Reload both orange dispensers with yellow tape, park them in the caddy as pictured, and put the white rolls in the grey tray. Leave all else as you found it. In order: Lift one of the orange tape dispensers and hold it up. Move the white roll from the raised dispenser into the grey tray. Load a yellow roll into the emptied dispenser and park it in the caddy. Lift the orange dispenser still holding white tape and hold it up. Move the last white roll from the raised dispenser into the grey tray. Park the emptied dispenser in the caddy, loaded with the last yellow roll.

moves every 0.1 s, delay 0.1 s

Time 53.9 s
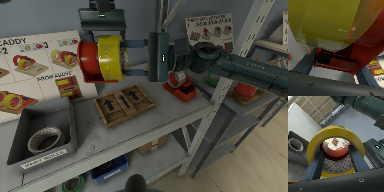C540 R480534324400500497499409542053e603547297 L473544345499600491400498497076e423504296 E497540

R489500499e491502506
R490500499500500501500e493500505
R493500500e494499504
R496500500
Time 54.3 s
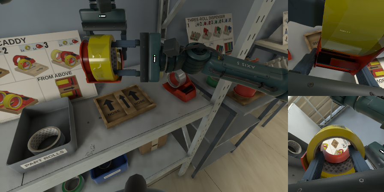C540 R475534324400499497500409542053e599547299 L474544345500600491400500496076e423505296 E497540

hold
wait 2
R499499500500500500490
R499499500500500500490
hold
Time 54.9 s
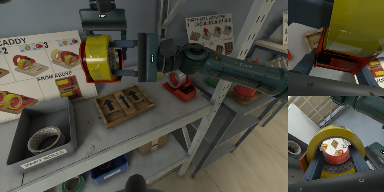C540 R474534324400499497500409542053e598547300 L474544345500600491400500496076e423505296 E497540

hold
R501499500
R504499500
R509500500501500500500
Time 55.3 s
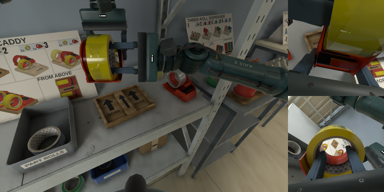C540 R475534324400499497500409542043e599546300 L474544345500600491400500496076e423505296 E497540

R515500500501500499503
R519500500501500498503
R516500500
R511500500501499499534
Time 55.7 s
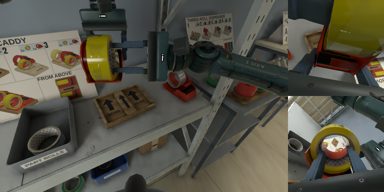C540 R481534324400501497498409541046e603546297 L474544345500600491400500496076e423505296 E497540

R505500500
hold
hold
hold
